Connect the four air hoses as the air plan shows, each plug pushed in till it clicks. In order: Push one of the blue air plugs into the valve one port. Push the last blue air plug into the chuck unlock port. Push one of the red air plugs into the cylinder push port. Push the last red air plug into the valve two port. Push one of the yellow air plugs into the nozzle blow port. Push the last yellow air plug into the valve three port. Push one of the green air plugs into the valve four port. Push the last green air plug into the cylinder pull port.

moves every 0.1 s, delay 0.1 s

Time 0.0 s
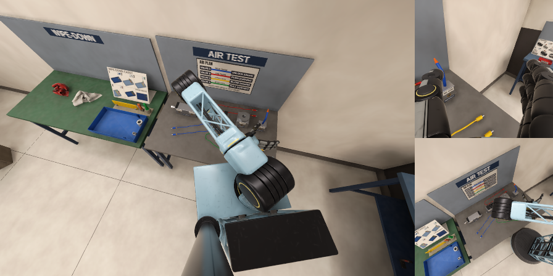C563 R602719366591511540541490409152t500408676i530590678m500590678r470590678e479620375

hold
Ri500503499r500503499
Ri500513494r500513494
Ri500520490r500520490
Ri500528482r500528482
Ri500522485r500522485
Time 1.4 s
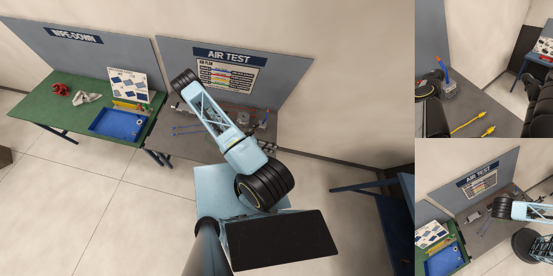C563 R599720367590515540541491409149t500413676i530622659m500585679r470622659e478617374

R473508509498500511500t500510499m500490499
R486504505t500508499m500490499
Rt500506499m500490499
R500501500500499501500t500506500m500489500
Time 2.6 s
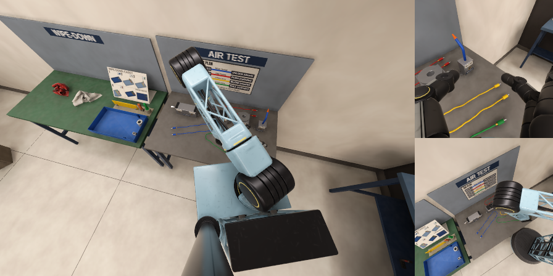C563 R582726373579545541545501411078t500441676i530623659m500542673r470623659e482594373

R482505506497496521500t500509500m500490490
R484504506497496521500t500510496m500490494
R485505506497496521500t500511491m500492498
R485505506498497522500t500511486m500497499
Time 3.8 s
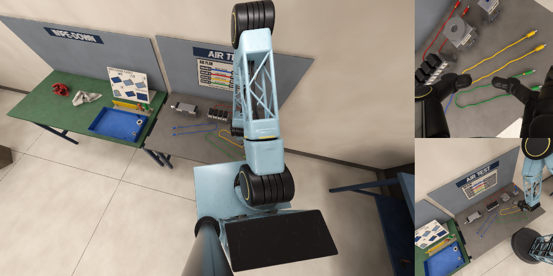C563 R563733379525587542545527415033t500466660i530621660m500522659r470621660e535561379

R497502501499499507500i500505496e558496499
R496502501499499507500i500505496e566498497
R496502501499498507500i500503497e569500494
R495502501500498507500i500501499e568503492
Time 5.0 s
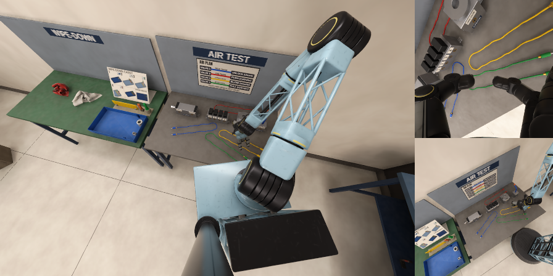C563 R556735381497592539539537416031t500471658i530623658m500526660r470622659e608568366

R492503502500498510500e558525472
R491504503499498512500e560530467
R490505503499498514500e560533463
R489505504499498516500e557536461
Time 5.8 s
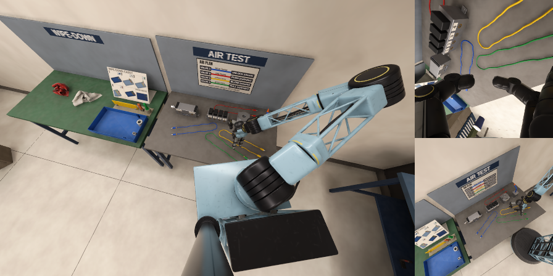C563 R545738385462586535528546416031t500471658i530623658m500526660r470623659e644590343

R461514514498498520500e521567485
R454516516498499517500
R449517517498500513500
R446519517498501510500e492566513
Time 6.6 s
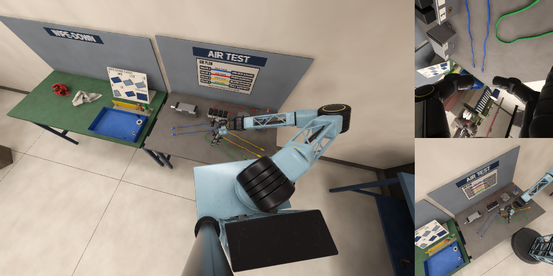C563 R507750398437572529513547413031t500471658i530623658m500526660r470623659e647639345

R447516517494502494500
R451515516494503492500
R455513515494503490500
R460512514494502489500e440491546
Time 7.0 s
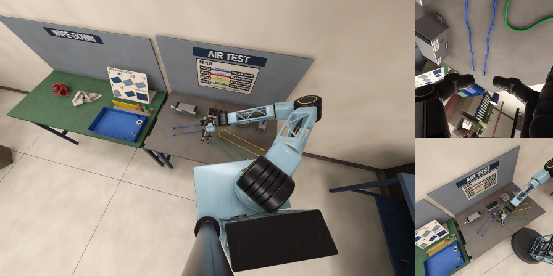C563 R487757404444579524514538409031t500471658i530623658m500526660r470623659e627646364

R463511513494502488500e436484544
R465510512493502487500e434482540
R466509512493502486500e431481536
R467509512493502486500
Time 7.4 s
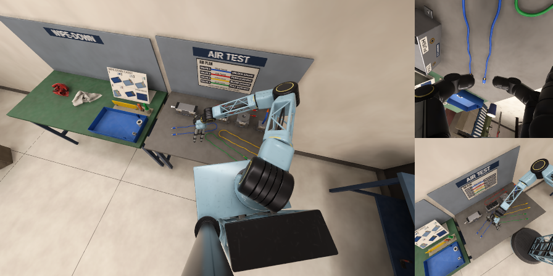C563 R473762409458589517517527405031t500471658i530623658m500526660r470623659e602641381

R465509513493502485500
R463510513492502485500e424492521
R458512515492502486500e423504515
R453515517491502487500e423517508
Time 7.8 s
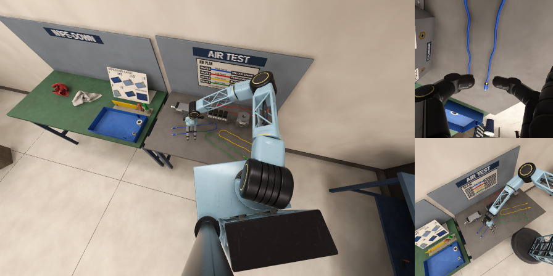C563 R459766414477597508519512403031t500472658i530623658m500526660r470623659e573635392

R449516518491502490500e424524503
R448516517492502494500e433529497
R452516516494503499500e448531493
R459513515495502503500e463529491
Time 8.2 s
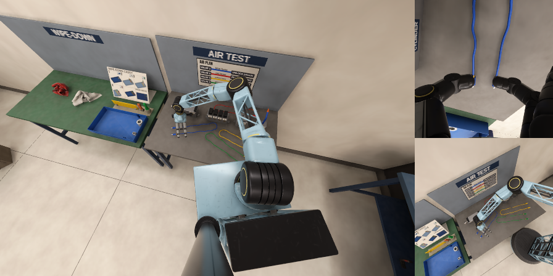C563 R439773420488599495517497401031t500472658i530623658m500526660r470623659e545644394

R468512512497502506500e477525492
R475510510498502507500e485520494
R484506506e492512496
R494502504
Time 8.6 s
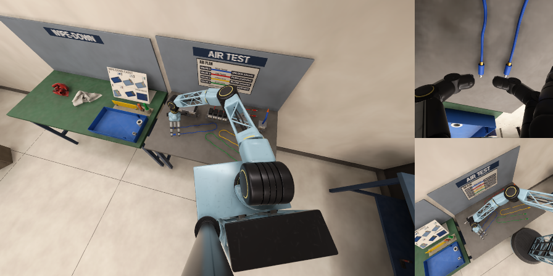C563 R426778425482598490514492401031t500472658i530623658m500526660r470623659e532654390

R499500501
R501500501501500501500
hold
R500502500
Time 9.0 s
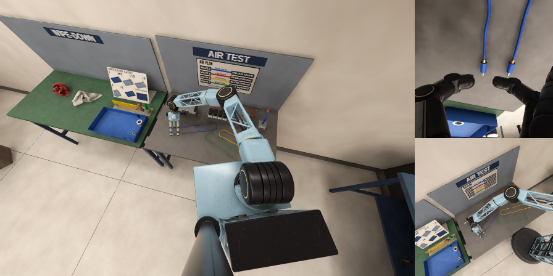C563 R425778426481598491514493401031t500472658i530623658m500526660r470623659e531656390

R498509498
R496517498
R495522498500500501500
R496521499
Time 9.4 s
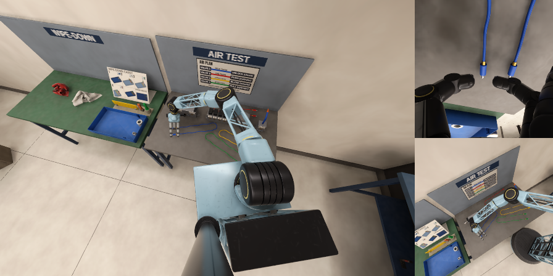C563 R424782425480598491514493401031t500472658i530623658m500526660r470623659e529658389

R499520499e496516493
R499517499
R500515500
R499512500
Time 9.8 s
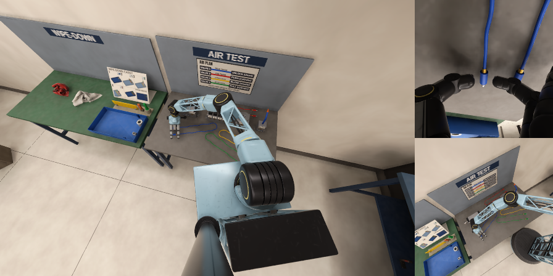C563 R423790425480597490514493401031t500472658i530623658m500526660r470623659e526664386

R500509500
R500506499
R501504500
hold
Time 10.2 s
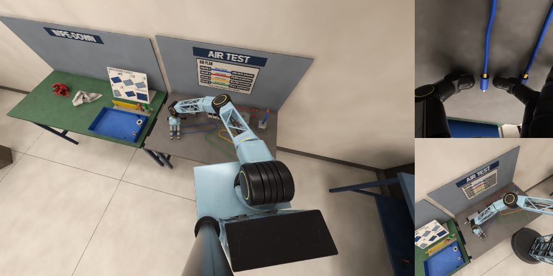C563 R423793425479597491514494401030t500472657i530623658m500526660r470623659e525667385

hold
R501502499m500499500r500502498
R501501499t500503501m500496500
R501500499t500504501m500495500
Rm500495500
R501500500500501500500t500504501m500495500
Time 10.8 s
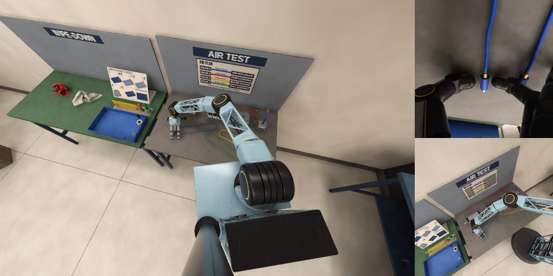C563 R423793425480597491514494401024t500475658i530623658m500522660r470622660e525666385

Rt500503500m500495500
Rt500503500m500495500
R500500499499501500500t500503500m500495500
Rt500504500m500495500
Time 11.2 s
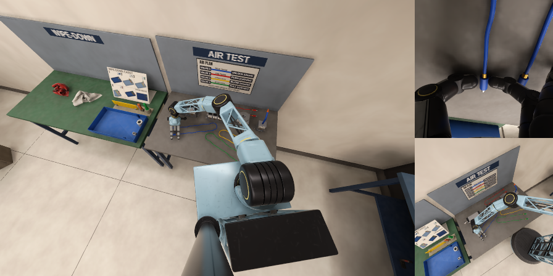C563 R423793425480598492514494401016t500478658i530623658m500517660r470622660e525666385

Rt500504500m500495500
R500499500t500502499i500501499m500496498
R500495500t500507496i500498502m500487492r500499500
R500488500500499500500t500512492i500494505m500479485r500496503
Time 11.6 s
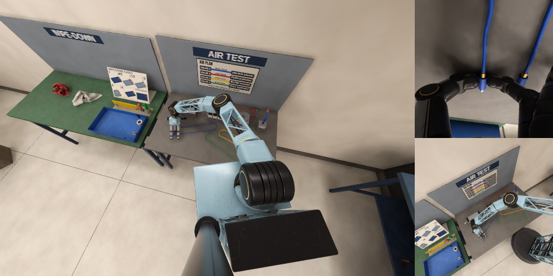C563 R423793425479597491513493401011t500480658i530623658m500514661r470622660e525666385

R500478500t500514491i500491507m500477484r500493505e509487506
R500471501500499500500t500515491i500491507m500476485r500494504e512483507
R500479500500499500500t500515492i500492506m500477486r500496503
R500491500i500492505
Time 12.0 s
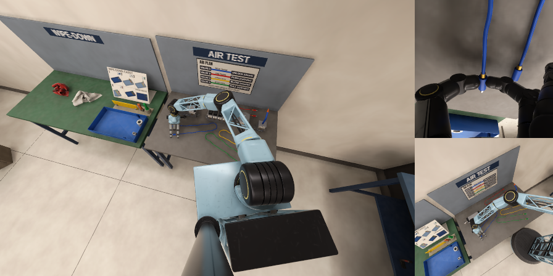C563 R423784425479597491514494401008t500481657i530614666m500512659r470608670e529660388

Ri500493505r500501499
R500500500
Ri500495503
Ri500500499e498495501
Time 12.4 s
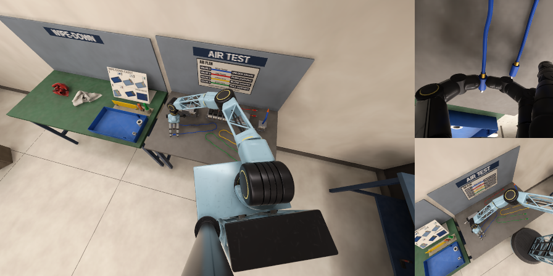C563 R423783425480597491514494401007t500482657i530608671m500512659r470606672e529660388

Re493487503
Ri500498501e489480504
Ri500493504r500505497e486479504
Re488479502
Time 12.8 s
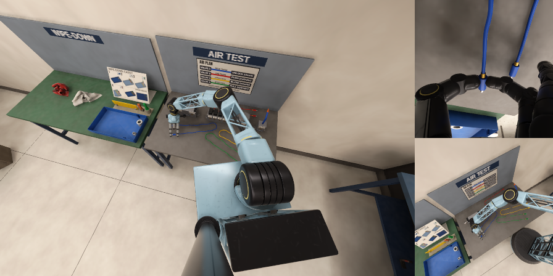C563 R423783424480597491514494401007t500482657i530606671m500512659r470603673e526656389

R501499501e486481502
Re486481501
R500498501e484482501
R501485500500501501500e494474504
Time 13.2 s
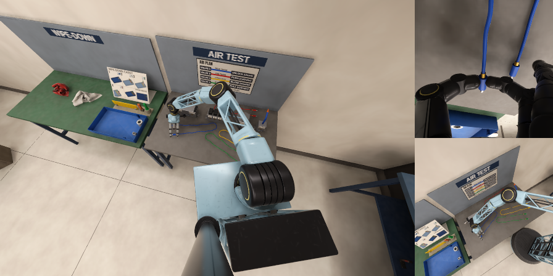C563 R423783425480597491514494401007t500482657i530599675m500512659r470608671e521648390

R502465500501502502500e507462508
R507449501502505504500e523451511
R512446500502508507500e535446510
R516452500502511510500
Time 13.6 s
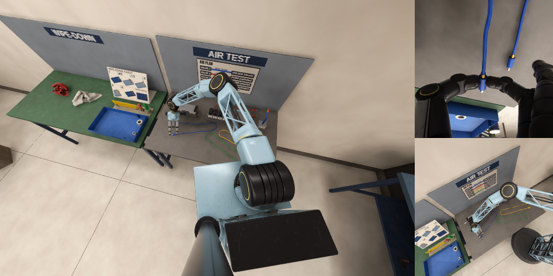C563 R424769425475597494510497401007t500482657i530599675m500512659r470608670e526628394

R518462500503513513500
R519472500502513514500
R520478499502513515500
R519482500501513515500
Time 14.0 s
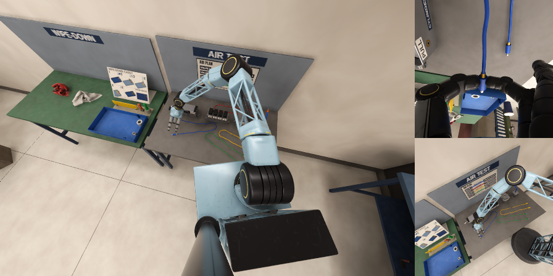C563 R430756425461592503494501400007t500482657i530599675m500512659r470608670e536613395

R518485498500512515500
R518486498500511514500e487461492
R519485500500512515500e488467492
R520484501499513515500e504481496
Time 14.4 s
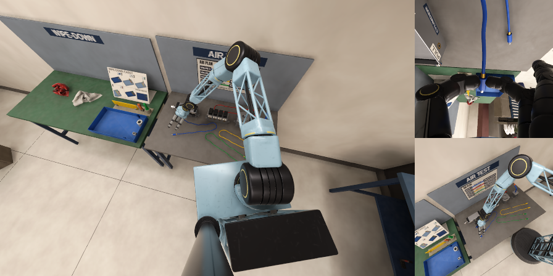C563 R437749425445582512476499403007t500482657i530599675m500512659r470608670e537597392

R524487501496513514500e523493500
R526488501494513513500e536500502
R526491500493514513500e545508503
R525493499491514511500
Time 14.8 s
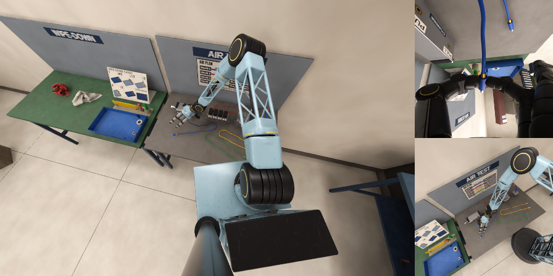C563 R447743426432570521458486410007t500482657i530599675m500512660r470608670e547592392

R527495500489513510500
R527496501488513508500
R528499501487513506500
R527501501486513505500
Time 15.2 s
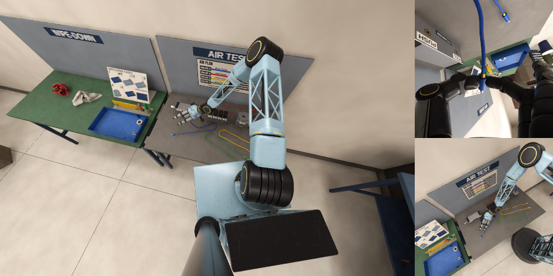C563 R457740426428565525444468424007t500482657i530599675m500512660r470608670e564596391

R528505500486514505500
R529508500486514504500
R528512500486514504500e537518494
R528516501487514503500e534520494
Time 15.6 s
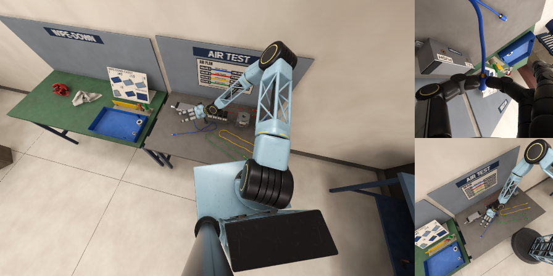C563 R467742426429565526435453441007t500482657i530599675m500512660r470608670e576599390

R529520501488515503500
R529523501488515503500
R529527501488516503500
R529530501489516503500
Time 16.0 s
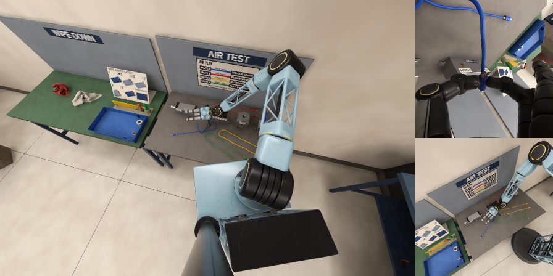C563 R481751427432567529427440469007t500482657i530599675m500512660r470608670e590610387

R529533501490517504500
R529536501490517504500
R528539502490516505500
R524539502492514505500
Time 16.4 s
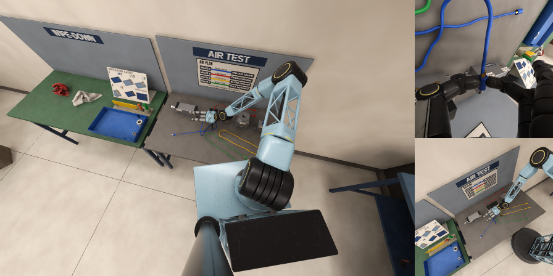C563 R491763428435568534426433493007t500482657i530599675m500512660r470608670e596619386

R521538503493512506500
R516533503495510506500e528549480
R512527502496507505500e526545479
R507518501498504504500
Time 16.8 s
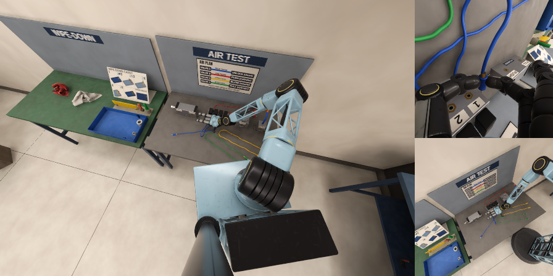C563 R500778429436567538432428513007t500482657i530599675m500512660r470608670e608638379

R503509501
hold
hold
hold
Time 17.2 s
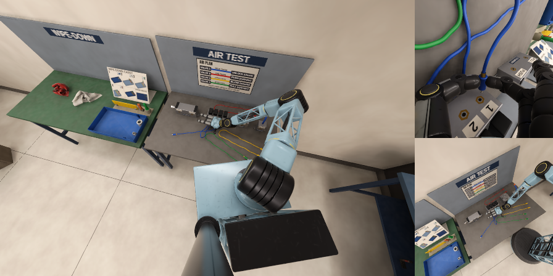C563 R501782430435565539435426516007t500482657i530599675m500512660r470608670e613647374

hold
hold
hold
Ri500506496m500476485r500505496
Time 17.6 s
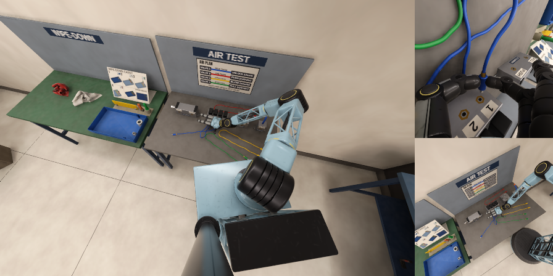C563 R501782430435565539435426516007t500482657i530599675m500512660r470608670e612647375

Ri500514491
Ri500514491r500506496
Ri500514491
Ri500514490
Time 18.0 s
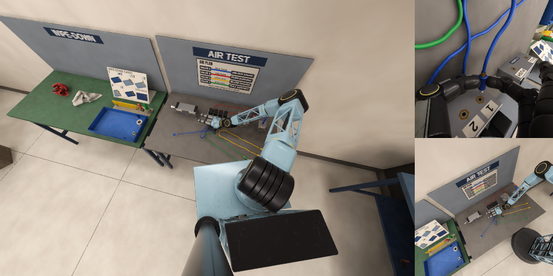C563 R501782430435565539435426516007t500482657i530609668m500512660r470609670e612647375

Ri500512490r500506496
Ri500509492r500505496
Rr500505496
hold
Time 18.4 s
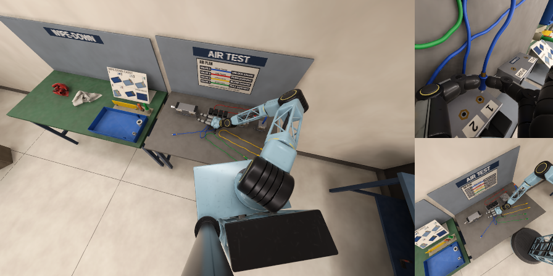C563 R501782430435565539435426516007t500482657i530622659m500512660r470615665e612647375

hold
Re494495505
hold
Re486487511
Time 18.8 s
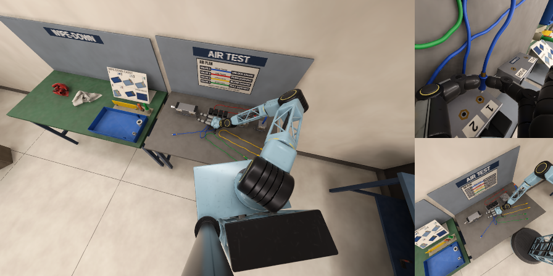C563 R501782430435565539435426516007t500482657i530623659m500512660r470618663e611646376

Re482486513
Re480484514
Re480486513
Re478483514
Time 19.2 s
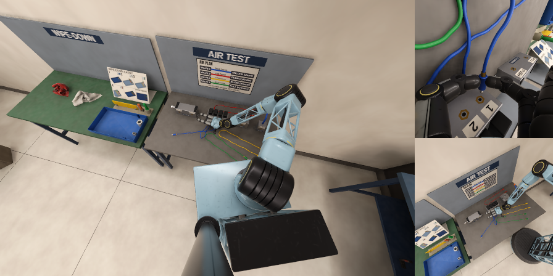C563 R501783430435565539435426516007t500482657i530623659m500512660r470618663e606642379

Re476484514
Re476484513
R500500501e478487511
R502500503e488492506
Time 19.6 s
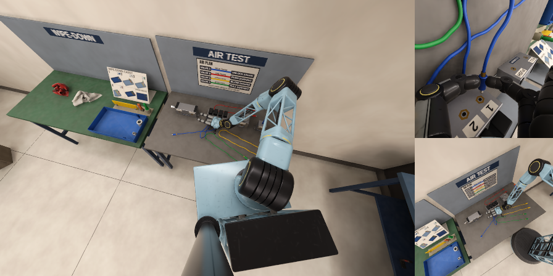C563 R501783430435565539435426516007t500482657i530623659m500512660r470618663e596634385

R502500505500499499500e498499501
R502501506e504502498
R502501506500499500500e504503498
R502501505500499500500
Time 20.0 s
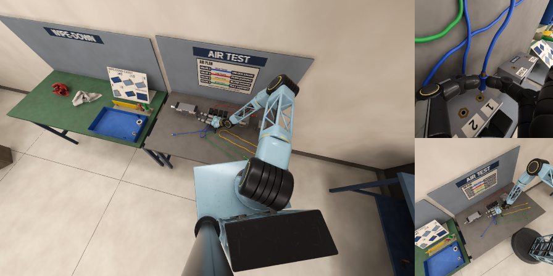C563 R502783432435566538435426516007t500482657i530623659m500512660r470618663e595635385

R502500505500498500500
R502500505
R502501505500498500500
R501501505
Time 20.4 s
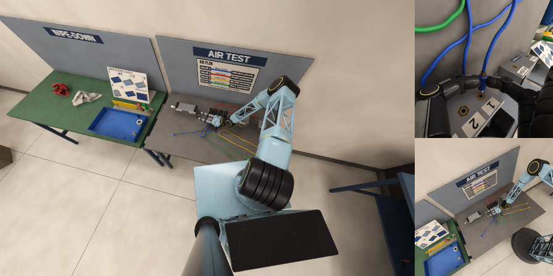C563 R503783434434566537434426515007t500482657i530623659m500512660r470618663e597635385

R501500506501499500500
R502500506501499500500
R502500506500499500500
R502501505
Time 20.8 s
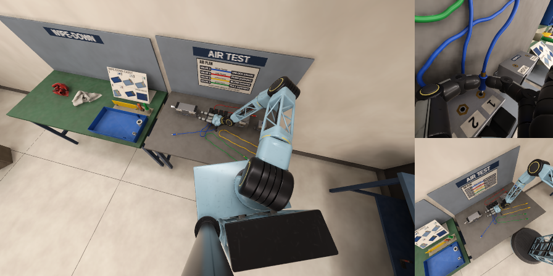C563 R503783436433565536434426513007t500482657i530623659m500512660r470618663e597636384

R501500505
R502500505
R502500506
R502500505
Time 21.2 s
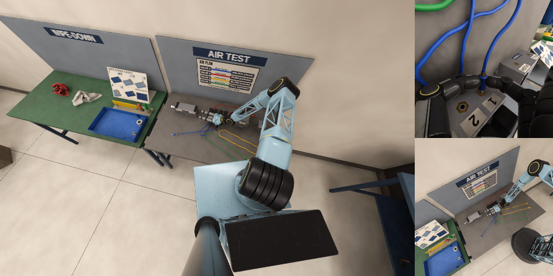C563 R503783438433565536434426513007t500482657i530623659m500512660r470618663e597637384

R502499506e502503499
R502499507
R503499508
R503499508
